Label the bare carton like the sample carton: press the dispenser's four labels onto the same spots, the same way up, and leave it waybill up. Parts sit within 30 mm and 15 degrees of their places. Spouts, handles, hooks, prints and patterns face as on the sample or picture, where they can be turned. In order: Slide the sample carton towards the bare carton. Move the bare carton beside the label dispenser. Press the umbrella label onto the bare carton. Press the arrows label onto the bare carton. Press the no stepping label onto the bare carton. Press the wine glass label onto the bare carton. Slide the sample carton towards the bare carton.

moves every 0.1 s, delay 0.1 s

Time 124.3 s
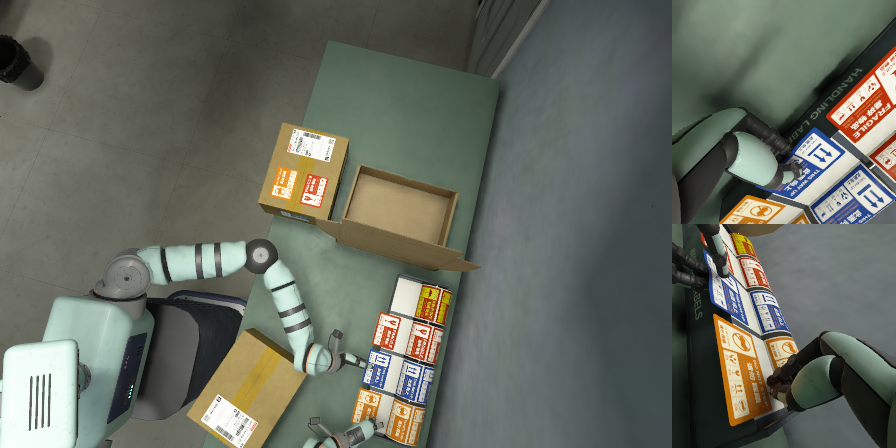C579 R524794173545589497581461544000t511535602i519540605m503541605e424762124 L521798210595514472513401496003t513471604i517456606m504455605e448756281

R498502500 L499497500t500496500
R498505500 L500494500t500498499i500504498m500501499
R498506500 L500492500t501486495i499512495m500505497
R499509500t502508497i499496498m501496498 L500490499t503476489i498519491m501510495
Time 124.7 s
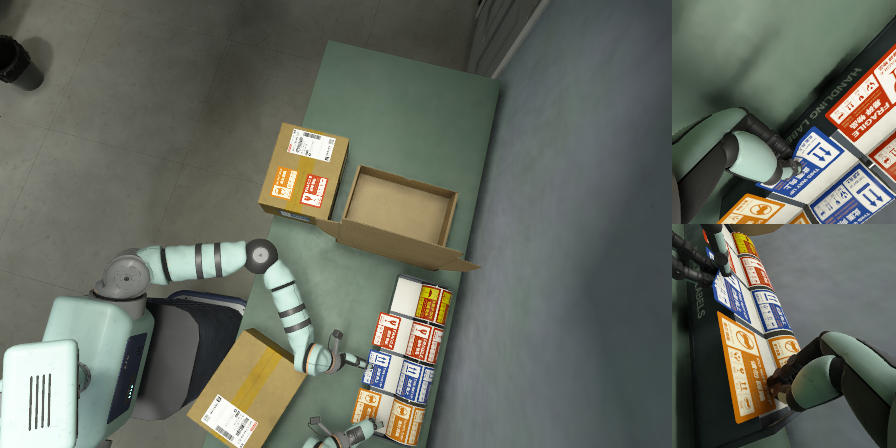C579 R524795173545589497581460544000t510536602i519539605m503541605e423763124 L521797210595514472513401496000t513469605i518457606m504457606e448755281

R499509500t504518492i498489494m501492496 L501488499t504472485i497523488m501512493
R499509500t505524487i498484491m501490494 L501486499
L502484500
Rt506522488i500484491 L502483499t503478487
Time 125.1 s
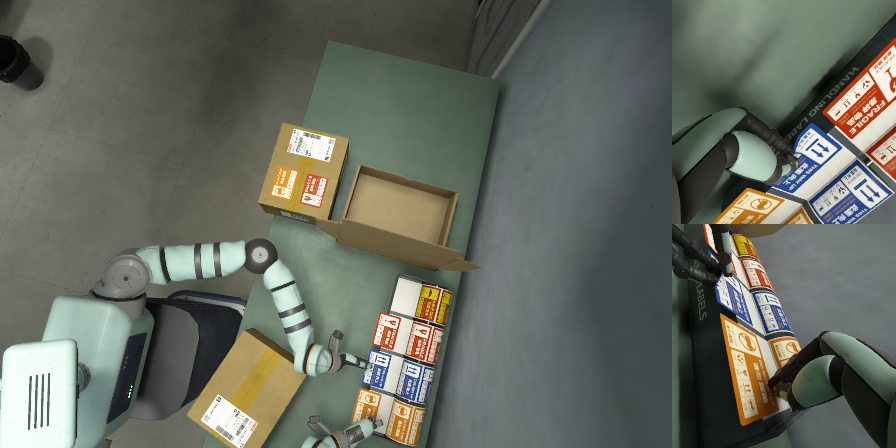C579 R524796174546589497580460544000t510539601i516538604m503542605e423763125 L521796210595515472515401496000t514462603i518454607m503452607e449754281

Rt506522488 L502482499t503479488
Rt507522488i499484491 L500491499t503478487i497522489m502512494
L501496499t503478488m502509495
hold
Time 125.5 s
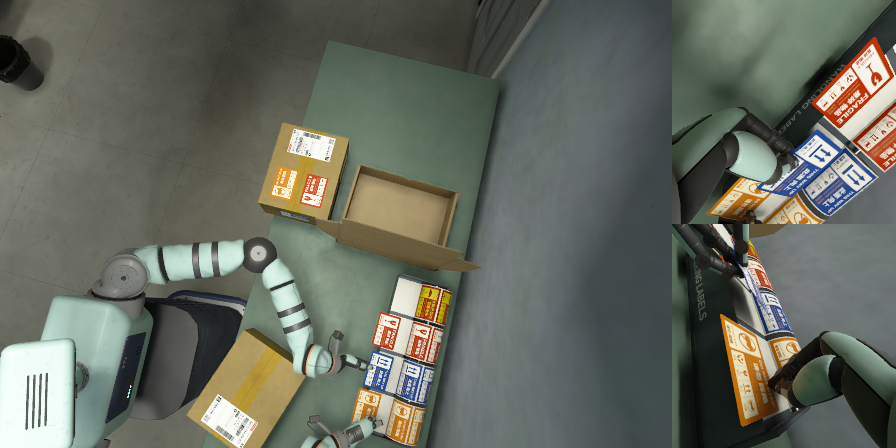C579 R524796174546589497580459544000t510540601i517539604m503543605e423763125 L521790210595514472513401496000t514462602i518457606m504456606e449752281

Rt505516491i499487493m501491495 L501499500
Rt503509496i500493497m500494497
Rt502501499i501498499m499497498
Rt501496501i501502501m498498500
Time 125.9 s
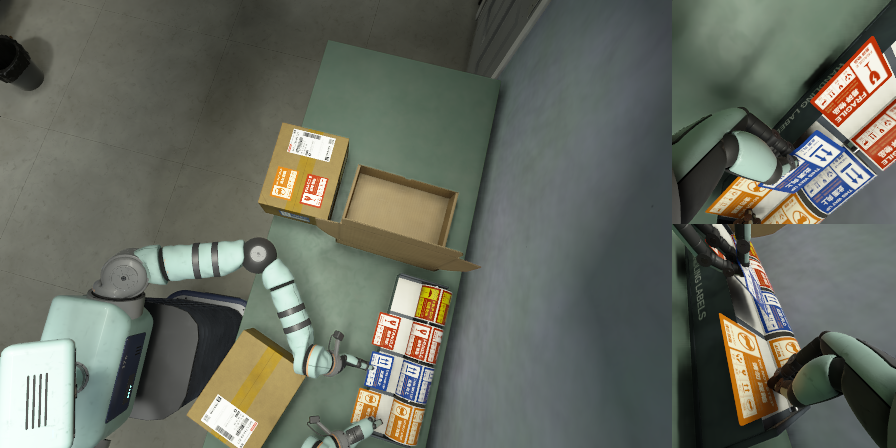C579 R524795174546589497580459544000t511540601i518539604m505543606e423763125 L522790210595514472513401496000t513462602i518457606m505456606e449751281

Ri499500500m500498500
Ri500498500 L502500501t504477487i497521489m499510495
Rt501500500i500497499m500497499
Rt502502499i499498499m500497498
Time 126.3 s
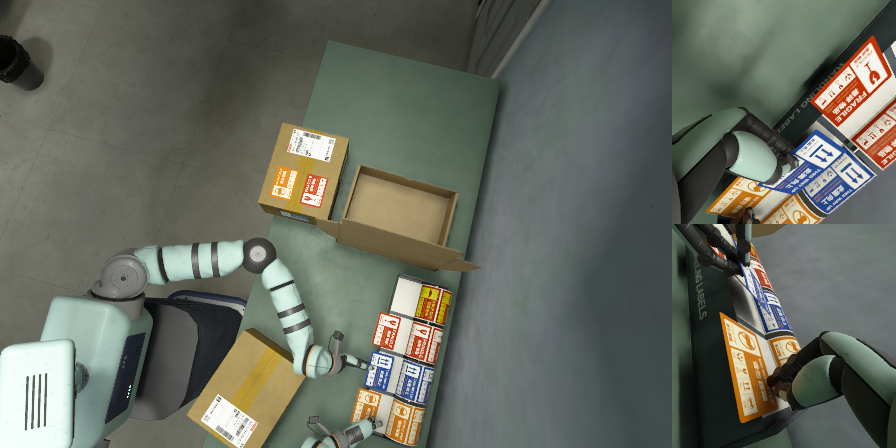C579 R524796173546589497580460544000t510538602i519540605m503542606e423763125 L522790210595514472513401496000t513462602i518457606m505456606e449752281

Rt502504499i499498499
Rt502505499i499497499m501497498
R500505499t503505499i499497499 L501498500t504480489i497519491m499509495
R500495499t503506499i498496498m501496498 L501494499501500502500t503483491i498516492m499508496
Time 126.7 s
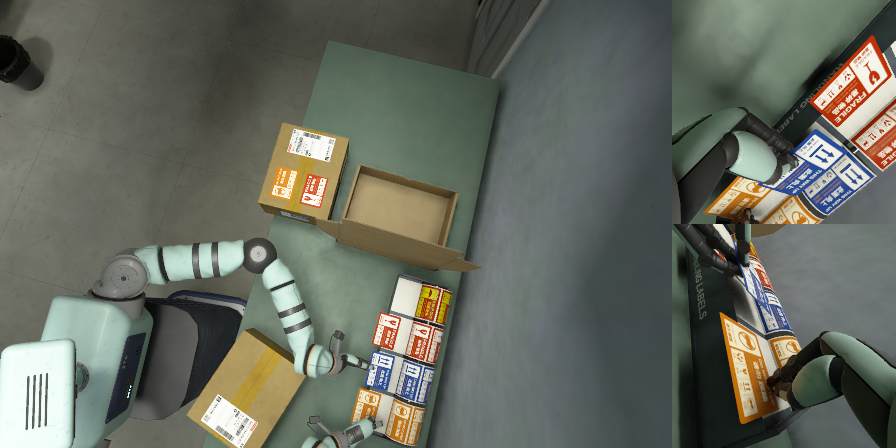C579 R524796174546589497580460544000t510538602i519539604m503542606e423763125 L522790210595514472513401496000t514462602i518457606m505455607e449752281

R497484500499499501500t503507498i498495497m501495497 L497491501500501502500t503486493i498515494m499506497
R487475503499497502500i498495498 L485492506495504495500t503488494i498513494m500505497
R475473507500493503500t504507498i499495498e497482483 L473496513492508486500t503489495m500504498
R465472511500490505500t504508497i499493497 L468500523492514479500t503489496i501514495m500503499
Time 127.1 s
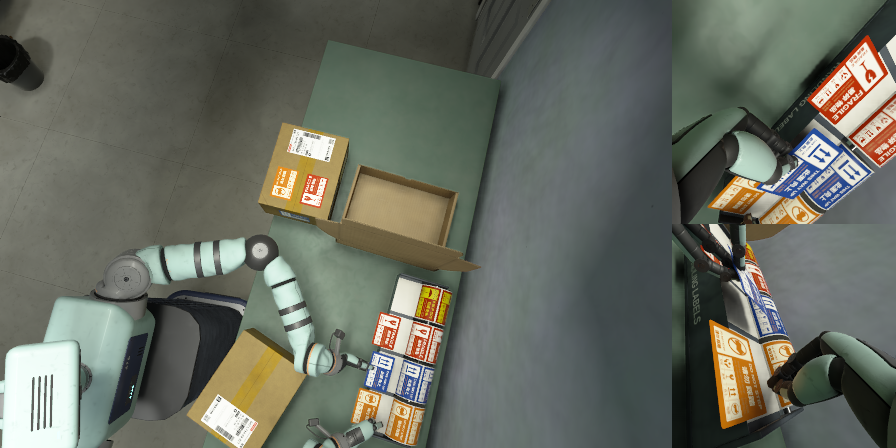C579 R522791174544590497580462546000t510540602i517539604m504543606e423760122 L520788210594512469512401498000t513462602i515456606m503456606e449751286

R460473512500488506500t504509496m500493496 L470505532494519476500t503490496
R460477512500487506500 L475509536499522475500i501513495m500502499
R461482511500487506500t504504499i500497499m500495498 L479511537504523476500i499510496
R461486509501486506500t502497501i501501501m500498499 L481512536509524478500
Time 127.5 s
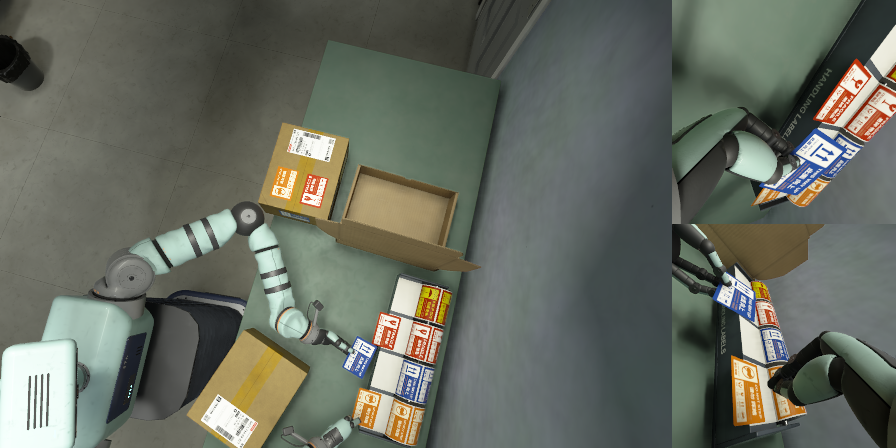C579 R506780179538593504574467559000t510540602i517538604m503543606e420752112 L507789222581478446479403507000t515463603i518457606m502455607e437759309

R461487508501486506500 L482511534513525481500
R461488509501486505500i501501500 L482509531517525484500t500490495
R460490509501486505500t502498500 L481508528519526487500i498509496
R460491508501486505500 L479507523520526491500i498509497
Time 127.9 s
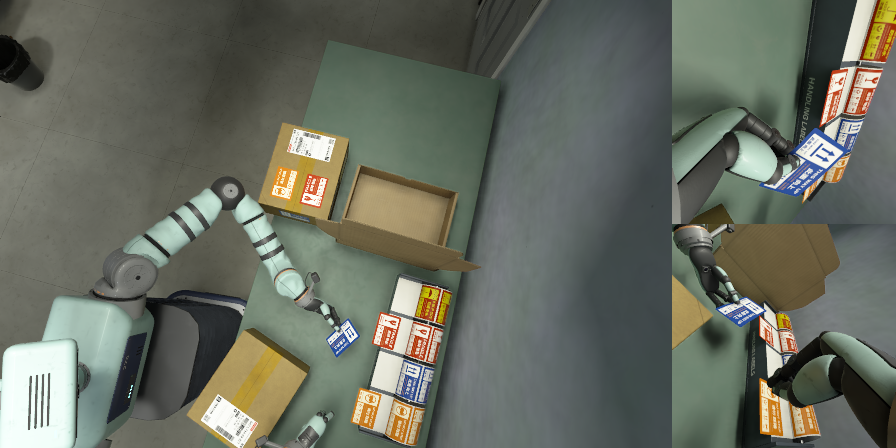C579 R489774183529595511563472573000t510538603i518539604m503543606e415747105 L498794236548473416454411502000t515463602i519456606m502455607e423758325

R460491509502486504500i501502501 L477504517520526494500t500489496
R459492509502485504500t501499500m500499499 L476501511520527499500
R458494508501485504500 L474500505520527504500
R458496508501485504500 L473498500518526510500
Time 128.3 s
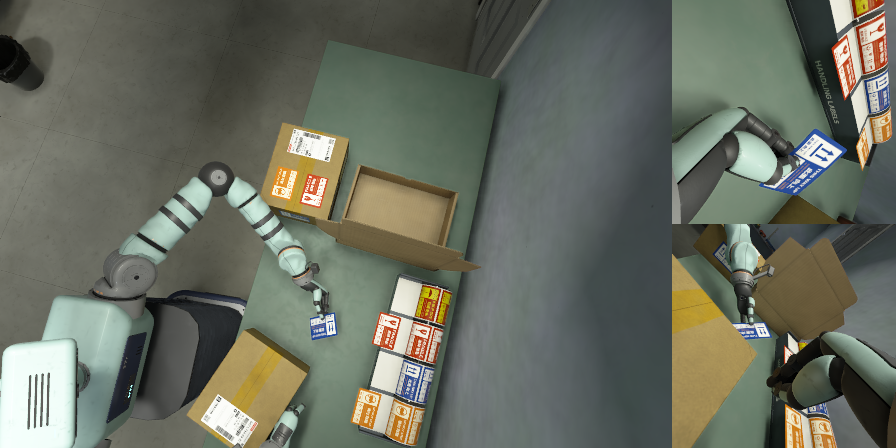C579 R471771187520596518548474584000t510537602i519539605m503543606e411745100 L487797244509499400446416497000t514463603i519456606m502455607e420746330

R458498509502485504500 L474497495515525516500
R459501508502485503500 L477496491510523521500
R462504507501486503500 L481494488505521524500
R467507507501488503500 L486493487500518525500
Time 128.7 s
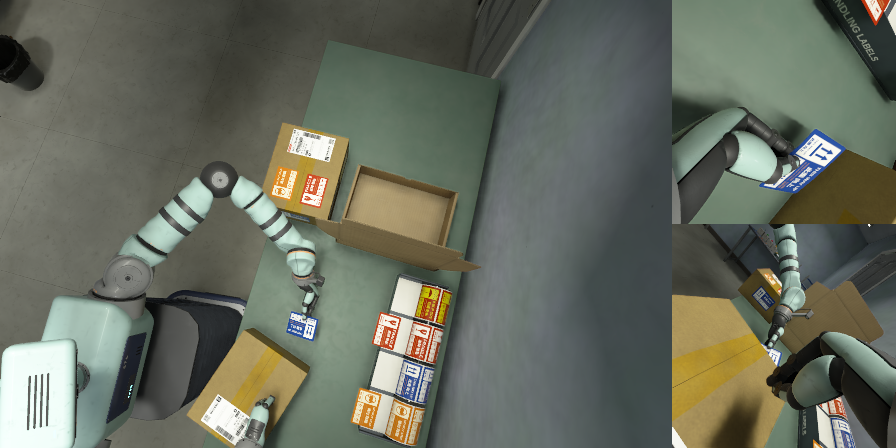C579 R453771191511597523529474592000t510537602i519540605m503543606e407745096 L474798243470517406465406495000t514463603i519456606m502455607e426737325

R473508506501490502500 L491494488497514524500
R481507503501493502500 L495495491497509518500
R488504502501496501500 L497496494497504511500
R493501501 L497497496498502505500
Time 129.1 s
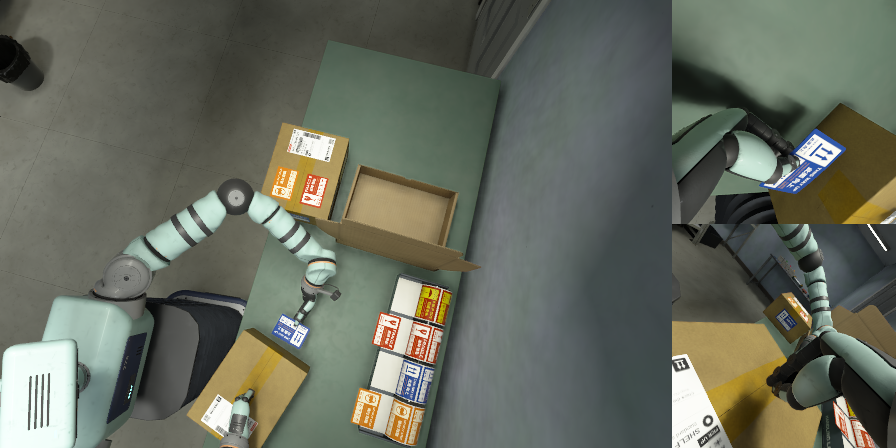C579 R441774193505597525516474595000t510537602i519540605m503543606e405748095 L470795239447500415498400501000t514463603i519456606m502455607e435740316

hold
Rm501498499
hold
hold
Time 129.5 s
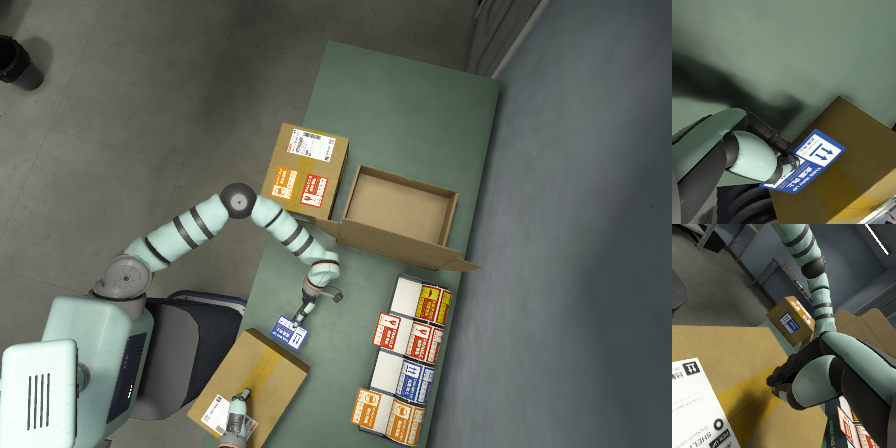C579 R440775193504596526515474595000t510537602i519540605m503543606e405749095 L469795238446496416502400503000t514463603i519456606m502455607e436742314

hold
R499499500 L498498500
R500499500 L497498500t499489495m501502500
hold
hold
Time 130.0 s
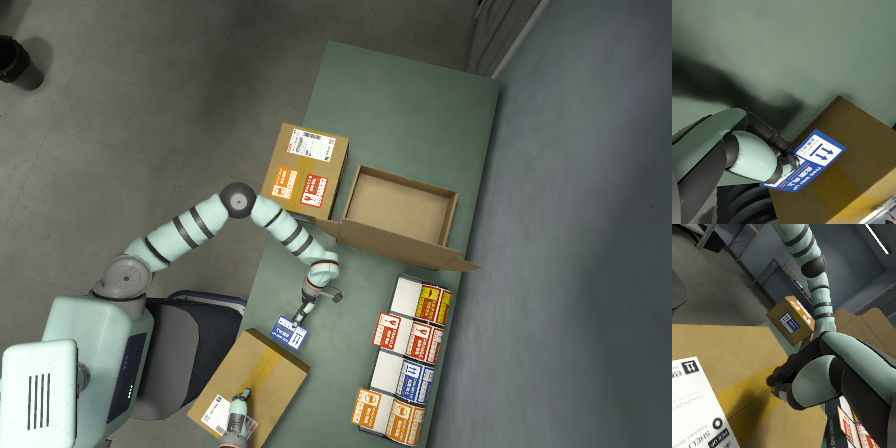C579 R440775193504596526515474595000t510537602i519540605m503543606e405749095 L469795238446496416502400503000t514463603i519456606m503454607e436741314

Rt501498500 L497498496501500501500m500504498
R498500500 L494498491502500503500
R498502499 L493500488504500504500
R499503499 L492502488505500504500e507497490
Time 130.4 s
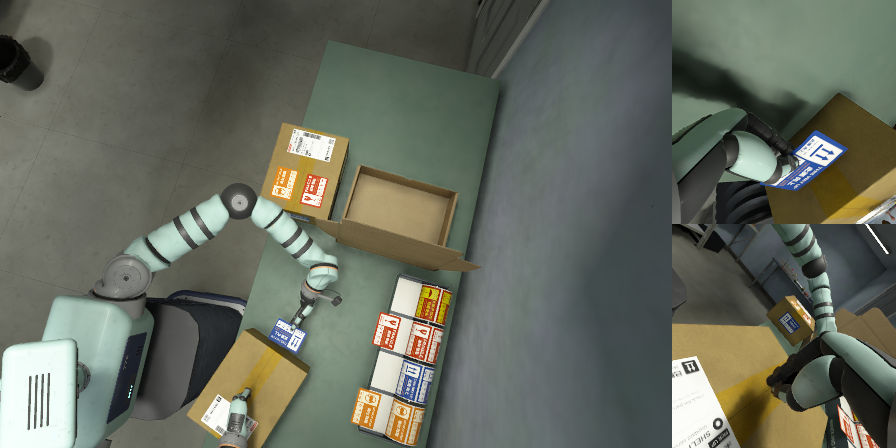C579 R440775194504596526515474595000t510537601i519540605m503542605e405749095 L468795235446496416505400501000t513463603i519456606m503454607e437741314

R499504500m500499500 L492507490504500501500
R498504500 L494512492504500498500
R498504500 L494512492505500497500
R499503500 L493510492505500497500
